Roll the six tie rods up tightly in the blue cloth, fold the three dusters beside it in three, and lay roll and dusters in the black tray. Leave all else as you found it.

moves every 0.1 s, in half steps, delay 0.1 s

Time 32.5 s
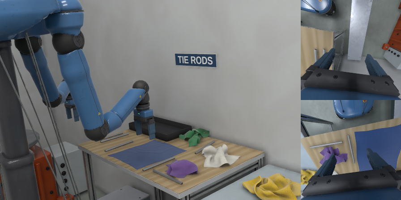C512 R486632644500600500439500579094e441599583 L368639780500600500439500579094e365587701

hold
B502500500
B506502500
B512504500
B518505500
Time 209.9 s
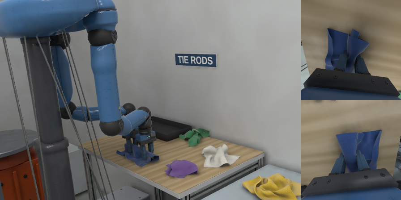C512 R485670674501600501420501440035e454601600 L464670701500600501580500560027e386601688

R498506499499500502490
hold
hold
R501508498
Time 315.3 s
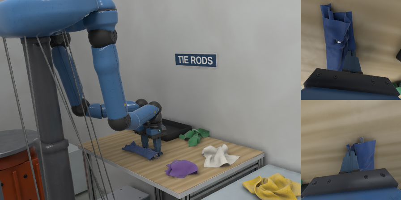C512 R499667684500600500420500440002e461600614 L482667707500600500580500560002e404600691

R516482514 L516482514
R517482512 L516482514
R515482511 L515482511
R513480510 L513480510
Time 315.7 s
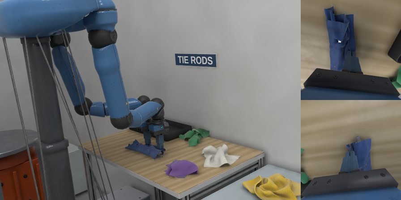C512 R502663687500600499420500440002e463600617 L485663710500600500580500560002e407599692

R511478509 L513476510
R510476507 L510476507
R508474506 L508476506
R506474505 L506474505
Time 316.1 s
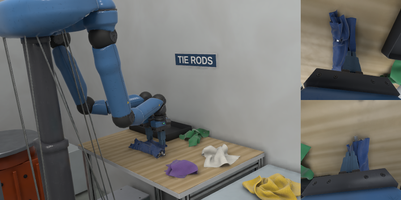C512 R505659689500600500420500440002e465599620 L488659712500600500580500560002e410598693

R505472504 L505472502
R503474503 L505472502
R503474503 L503474503
R504474502 L503474503
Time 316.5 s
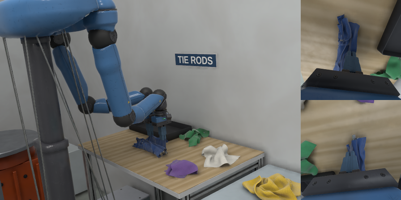C512 R506653690500600500420500440002e466599621 L489653713500600500580500560002e411598694

R504476502 L504476502
R503484503 L502484501
R501494503
hold
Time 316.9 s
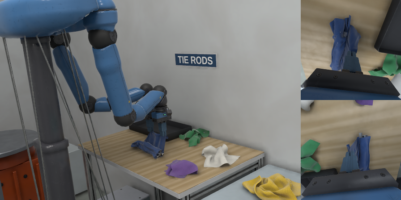C512 R507648690500600500420500440002e466598622 L490648714500600500580500560002e413598694

hold
L500500500
hold
hold
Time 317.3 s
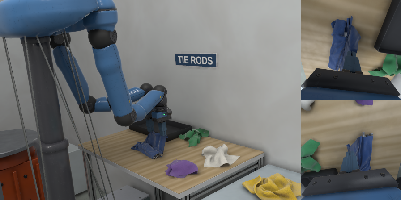C512 R507648691500600500420500440002e467598622 L490648714500600500580500560002e413598694

R506504505 L506504505
R515512511 L517510512
R521514516 L521514516
R521514516 L521516516
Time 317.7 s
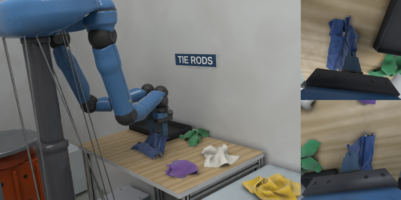C512 R508649692500600499420500440002e468598624 L492649715500600500580500560002e414597695

R521516516 L519516515
R518518513 L518516514
R517518512 L518516514
R517520512 L517518512
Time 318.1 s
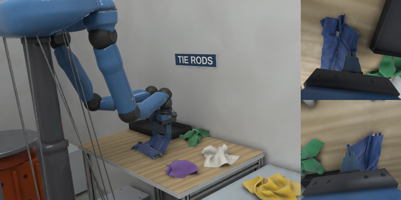C512 R513654696500600499420500440002e471596628 L497654719500600500580500560002e419596697

R516520514 L515522511
R515522511 L517522512
R513524510 L515524511
R513524510 L513524510
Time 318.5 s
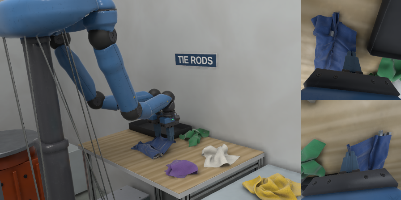C512 R517659698500600499420499440002e473595631 L500659721500600500580500560002e423594698

R511524509 L511524509
R511524509 L510524507
R510526507 L510526507
R508526506 L508528508
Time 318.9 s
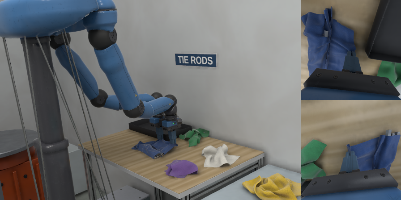C512 R519664700500600499420500440002e476593634 L503665723500600500580500560002e427592700

R508526506 L508526508
R508526506501500498528 L508524506500500500528
R505516504 L505516502
L504504502
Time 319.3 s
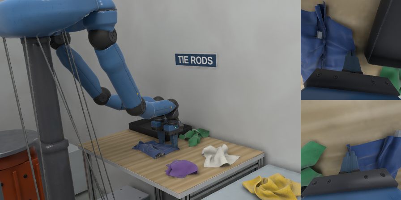C512 R521670701500600499420500440005e478591637 L504670725500600500580500560002e431590701

R500500500
hold
hold
L498500499
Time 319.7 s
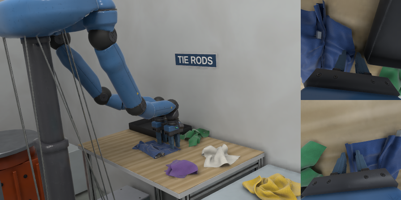C512 R521671702501600500420500440030e478591638 L505671725500600500580500560030e431589702

hold
L500498500500500500503
R500490500500500500503 L500490500
R502482501500500500504 L501480503500500500505
R503476499 L500476504
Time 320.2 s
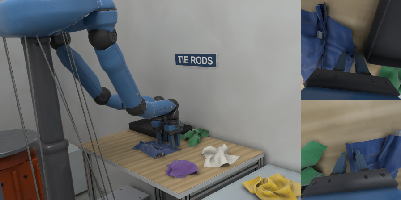C512 R521669702501600500420500440030e478591637 L505669725500600500580500560035e431590702

R502476496 L497474507
R498478486 L482476516495500496500
R494480473 L464478526491500491500
R492482459 L447480536487500490500
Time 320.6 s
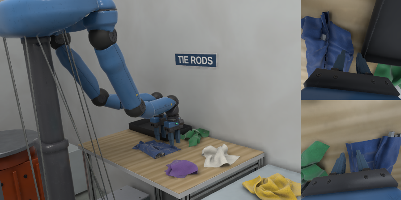C512 R522664699501600500420500440034e477592635 L502664728502600497580500560035e428591702

R488482449 L437478542485500489500
R486484443 L433478547483500488500
R488486444 L433480547483500488500
R489486445 L434480545483500488500
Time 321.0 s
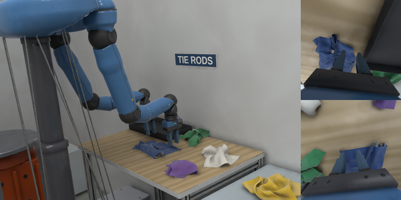C512 R519660688501600500420501440034e472597626 L488659737512598485580499560035e415596703

R489486445499500502500 L434480545485500489500
R490488449 L443482540487500490500
R491490457 L456486531488500492500
R492494473 L474492519
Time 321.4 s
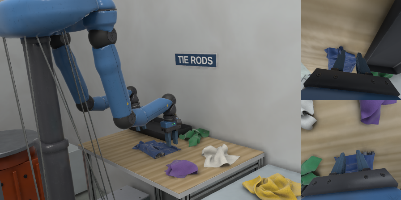C512 R517657677500600500420500440034e466599616 L475655747520595475580499560035e406598705

L490498507498500499500
hold
R502500501
hold
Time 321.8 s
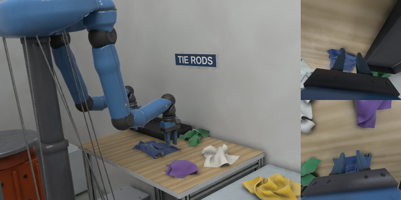C512 R516657674500600500420500440034e464600614 L472654748521594473580499560035e405598706

hold
L499508487508500506500
L500520471518500514500
L500526461523500517500
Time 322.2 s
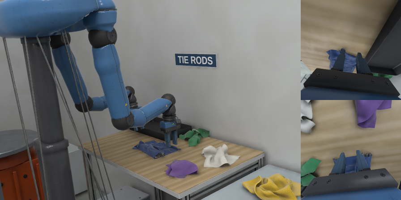C512 R516657675500600500420500440034e464600614 L472656746518596477580500560035e405598705

L501526459523500517500
L498526460522500519500
L498526466523500517500
L497526477517500512500
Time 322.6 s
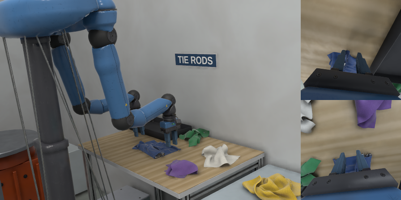C512 R516657674500600500420500440034e464600614 L472662737504600494580500560035e403599698

L499526487506500505500
L501526494
L502526496
L502524496
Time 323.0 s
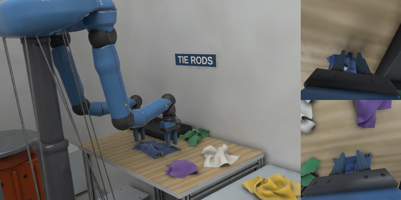C512 R516657675500600500420500440034e464600614 L472668735500600500580500560035e403600696

L502522496
L501512498
hold
hold
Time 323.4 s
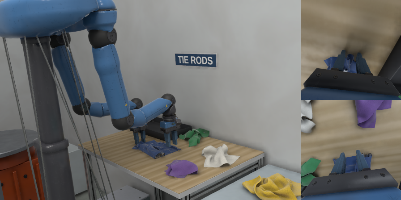C512 R516657674500600500420500440034e464600614 L473671734500600500580500560035e403600696

L498500499500500500494
hold
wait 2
L500500500500500500495
hold
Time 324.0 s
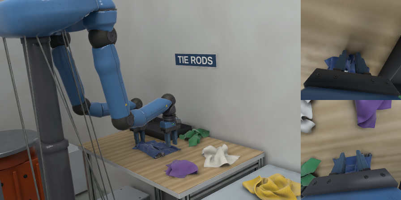C512 R516657674500600500420500440034e464600614 L472672734500600500580500560029e403600696

L500498500500500500494
hold
L500500500500500500494
hold
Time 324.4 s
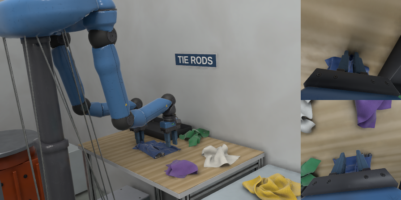C512 R516657674500600500420500440034e464600614 L473671734500600500580500560018e403600696

hold
hold
L500500500500500500496
hold
L500500500500500500497
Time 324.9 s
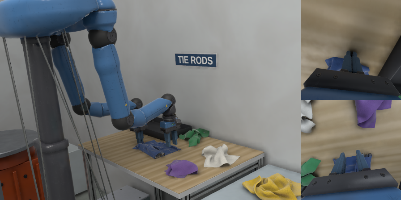C512 R516657674500600500420500440034e464600614 L473672734500600500580500560006e403600696

hold
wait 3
L498502499500500500504
hold
hold
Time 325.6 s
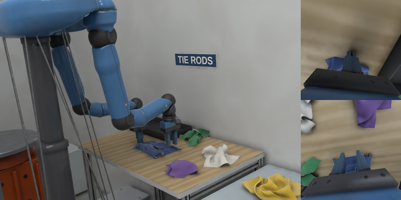C512 R516657674500600500420500440034e464600614 L473671734500600500580500560003e403600696

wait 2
L497498503
L493492506
L490488509
L490486509502500501504
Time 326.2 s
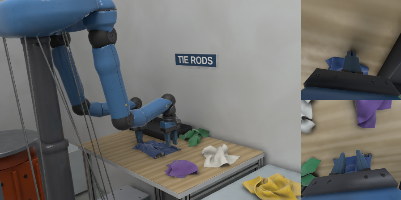C512 R516657674500600500420500440034e464600614 L472670735500600500580500560002e403600696

L488484508
L488484508
L488486508
L487486505
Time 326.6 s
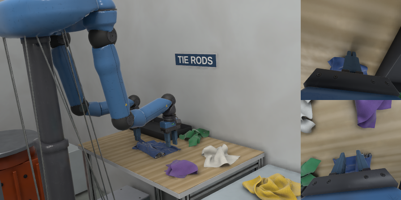C512 R516657674500600500420500440034e464600614 L469667737500600500580500560002e401600695

L485486504
L487486505
L485486504
L485486504
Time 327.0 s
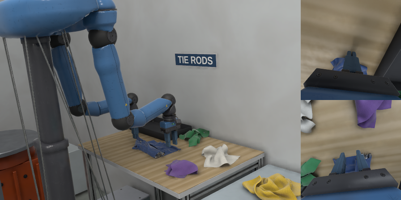C512 R516657674500600500420500440034e464600614 L466664738500600500580500560002e399600695

L485486504
L485488504
L489490504
hold
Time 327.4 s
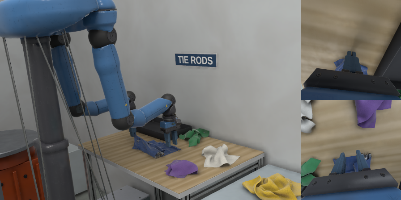C512 R516657674500600500420500440034e464600614 L463661739500600500580500560002e397601694

hold
hold
hold
hold
R491504516500498500500
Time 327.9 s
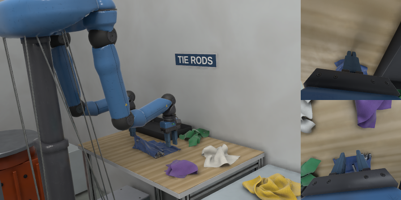C512 R516657674500600500420500440034e464600614 L463661739500600500580500560002e397601693

R482508531500494500495
R477510538500490500500
R476510540500490500492
R477510542500492500500 L498500499
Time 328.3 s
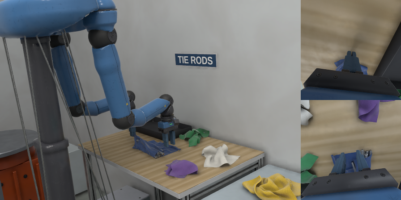C512 R513659680500600499423500436034e465600616 L463661739500600500580500560002e397601693

R475510541500492500500
R475510541502490501497
R477512538502490501496 L500498500
R483516528
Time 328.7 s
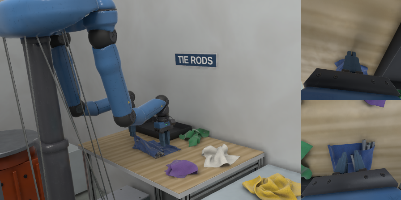C512 R508661689500600499427500431023e466599621 L463661739500600500580500560002e397601693

R489518519500496500500
R492520508
R495518502
R498510499
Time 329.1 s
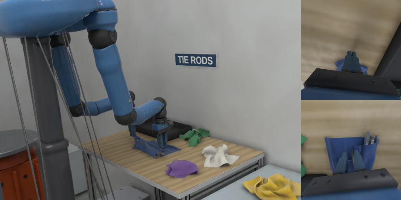C512 R505665694500600499430499429022e467598624 L463661739500600500580500560002e397601693

hold
hold
hold
R496504498
R494510499
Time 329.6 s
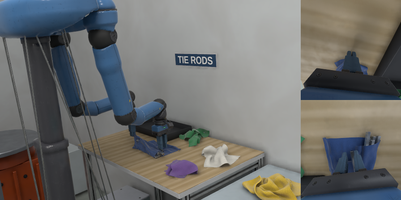C512 R505667694500600499430500429022e467598624 L463661739500600500580500560002e397601693

R494514499
R496512498
R498512499
R498514499500500500494
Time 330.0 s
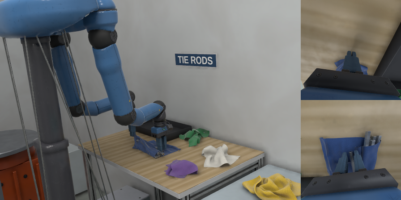C512 R504669693500600499430500429022e466598624 L463661739500600500580500560002e397601693

hold
R498502499
hold
R500500500500500500493
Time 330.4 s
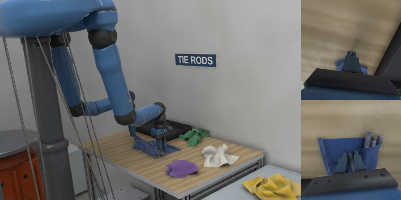C512 R503671693500600499430500429016e466598624 L463661739500600500580500560002e397601693

hold
hold
hold
R500500500500500500495
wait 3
R503500497
R508500492
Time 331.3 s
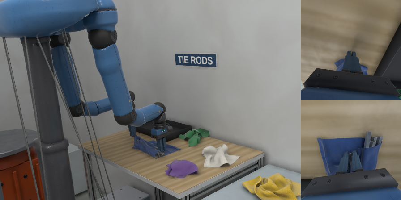C512 R503671693500600499430499428013e466598624 L463661739500600500580500560002e397601693

R509498489
R512498488
R512500488
R512500488
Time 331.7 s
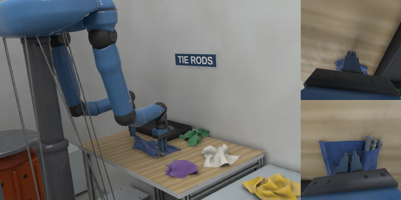C512 R505671692500600500430500429013e467598623 L463661739500600500580500560002e397601693

R512498488
R512498488
R512500488
R513500486
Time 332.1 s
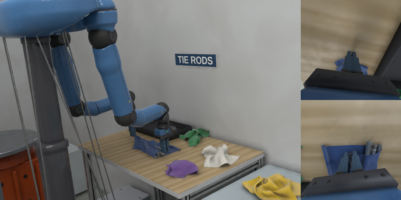C512 R508671689500600500430500429013e467598622 L463661739500600500580500560002e397601693

R515500487
R513498490
R508498492
hold
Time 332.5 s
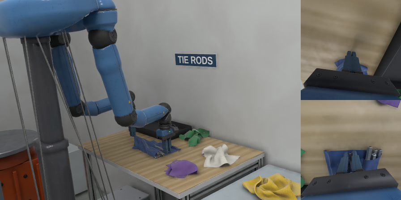C512 R511671687500600499430499429013e467598621 L463661739500600500580500560002e397601693

R501498498
hold
hold
R501500503502508501500
R503500503502514501500
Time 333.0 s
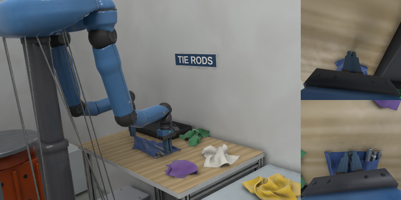C512 R511671686500600499430499429013e467599621 L463661739500600500580500560002e397601693

R503498503500516500500
R503498503500516500500
R504498502500516500500
R504500502500514500510
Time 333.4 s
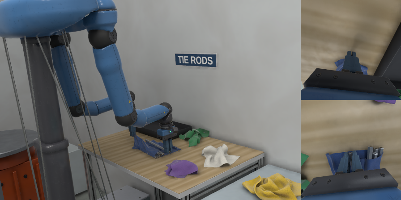C512 R512671687500600500422500437013e468598622 L463661739500600500580500560002e397601693

R502500501500508500503
R500500500500502500511 L499498497
R500500500 L494484489
R500498500 L490470478
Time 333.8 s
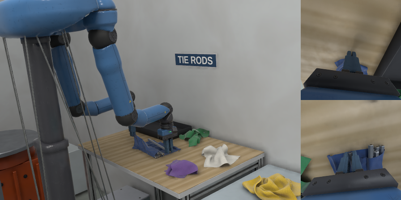C512 R512671687500600499418500443013e468598622 L463661739500600500580500560002e396601693

R501484498 L486464472
R501468494 L483462469
R500460489 L481466465
R499460482502500501503 L477470463
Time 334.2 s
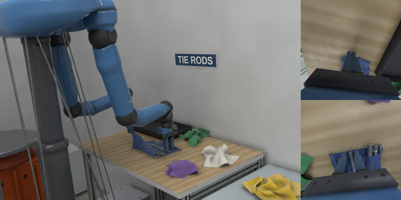C512 R513667687500600500418500443024e468598621 L460653733500600501580499560002e392601690

R495468467506498505500 L472478464
R491476452511498509500 L467486461
R488478442513498510500 L465492460
R487478440512496508503 L462498461
